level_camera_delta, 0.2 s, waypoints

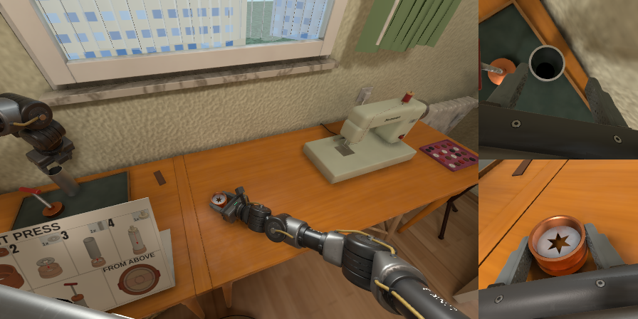R -70 683 448, -72 37 59, 63 -1 77, 64. L -651 528 495, -49 84 22, 41 0 91, 72. Base. Camera 1462, 1 71 71, 100 -2 0

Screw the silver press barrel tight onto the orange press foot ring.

R503501502500500500486 L482507498508485521500 B500500500
